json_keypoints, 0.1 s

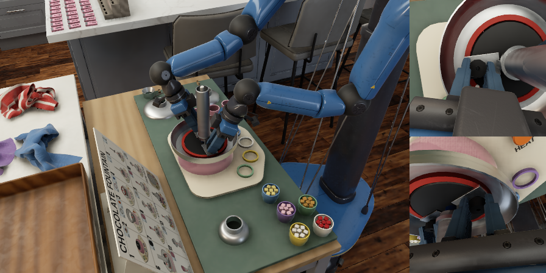R 566 -60 117, -41 21 -89, -46 -89 0, 24. L 557 60 116, 44 -14 -89, -30 -95 1, 24. Base. Camera 845 814 835, -25 -72 -64, -93 36 -3
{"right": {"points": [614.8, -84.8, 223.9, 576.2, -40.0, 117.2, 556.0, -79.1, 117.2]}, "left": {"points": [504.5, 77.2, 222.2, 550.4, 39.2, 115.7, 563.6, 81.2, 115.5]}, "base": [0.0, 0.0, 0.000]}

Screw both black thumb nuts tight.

{"right": {"points": [613.2, -88.0, 223.6, 571.3, -51.3, 116.9, 561.0, -68.5, 116.8]}, "left": {"points": [506.1, 81.5, 222.1, 553.9, 52.0, 115.6, 561.0, 70.7, 115.4]}}
